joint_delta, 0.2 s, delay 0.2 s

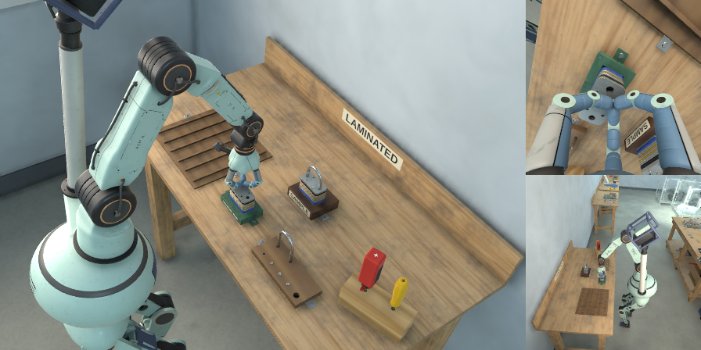R joints -16 16 122 -4 34 5, 370 111 74, 0 0 -100, 97 24 0, 3, tips 0 -10 132, 8 5 132, -8 5 132. Torso joints 268. Base. Camera -16 -995 1317, 26 65 -71, 94 -33 5

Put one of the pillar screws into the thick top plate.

R500500501500499500507t500495500i504502500m496502500 B500500500
